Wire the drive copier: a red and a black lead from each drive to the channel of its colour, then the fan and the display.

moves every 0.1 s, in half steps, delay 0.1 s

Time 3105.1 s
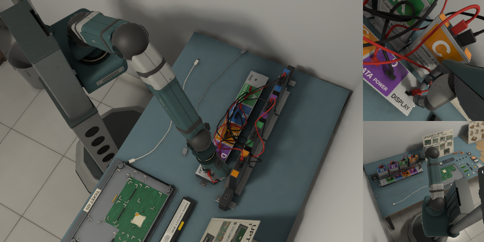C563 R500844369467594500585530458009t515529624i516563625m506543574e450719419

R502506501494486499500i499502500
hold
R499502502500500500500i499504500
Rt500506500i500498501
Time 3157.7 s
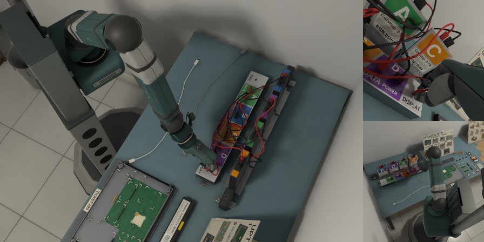C563 R498843374505598481580484442000t514535624i517554626m507544567e446714421

R503500504
hold
R501500503
hold
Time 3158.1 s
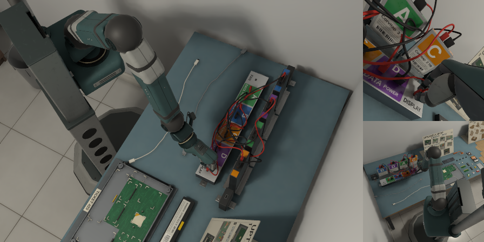C563 R498843375505598481580485442000t514536624i516554626m507544567e446714421

hold
hold
hold
Rt502509498i501491497
Rt503513497i502487496m500501499
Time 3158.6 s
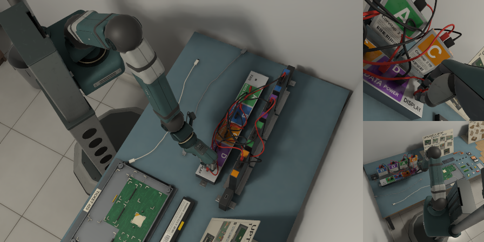C563 R498843375505598481580485442000t513536624i516554626m507544567e446714422

Rt503514496i503485495m500501498
R500500500t503512496i502487495m500500497
Rt502509498i501490497m500500497
Rt502510497i500490496
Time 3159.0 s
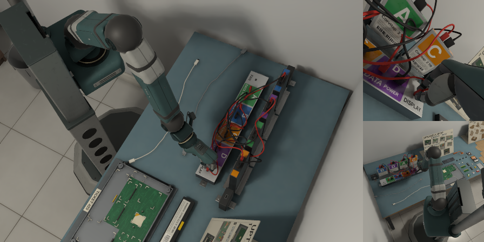C563 R498843375505598481580485442000t513536625i516553626m507544565e446714421

Rt502508498i501492498m500501500
Rm500500501
hold
R500498500m500500501
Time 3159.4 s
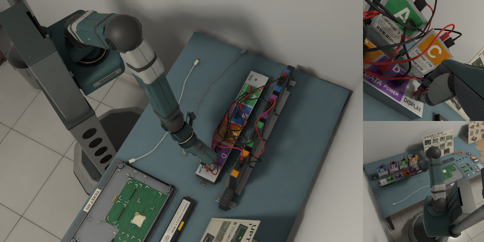C563 R498843375505598481580485442000t513536625i516554626m506544565e446714422

R500494500
R500494500
R500494500
R500494500
